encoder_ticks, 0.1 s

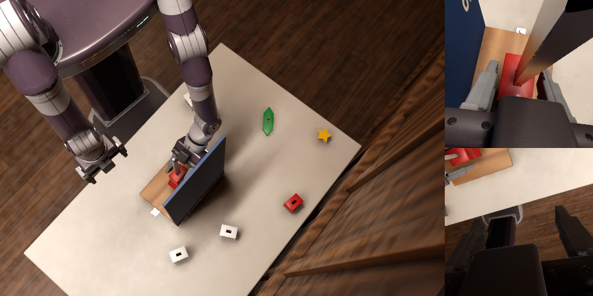R joints 11 17 29 115 1 18 -12, 359 -248 356, 0 0 -100, 0 -100 0, 94. L joints -21 76 45 40 -80 -38 25, 446 -107 109, 10 -69 -71, -99 -13 -1, 55. Torso joints 904. Base. Camera 775 -249 1487, -21 21 -96, 69 72 1
2176,2243,2382,3358,2058,2257,1910,94,1806,2915,2565,2504,1137,1612,2333,55,904,0,0,2048

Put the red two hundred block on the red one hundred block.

2176,2243,2383,3358,2058,2257,1911,94,1813,2897,2572,2519,1129,1611,2332,55,904,0,0,2048
